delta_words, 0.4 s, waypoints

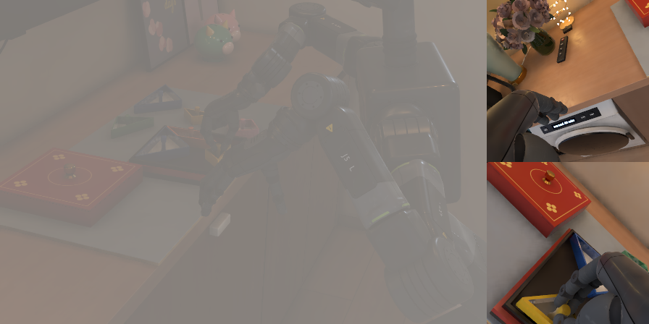R -28 746 1700, -4 100 -3, -99 -4 12, 5, tips 15 36 124, 23 55 126, 6 56 125, -10 43 56, -22 42 50. L 26 594 1120, 0 100 0, 100 0 -6, 96, tips 15 12 123, 21 -106 124, 4 -106 125, -13 -107 122, -28 -104 102. Base. Camera 837, 2 42 91, 100 -4 0

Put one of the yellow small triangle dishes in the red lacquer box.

R down 21 tipaway 0 close 5t501509497i499495498m500496498r500499500l501499501 L right 0 tipaway 0 B500500500
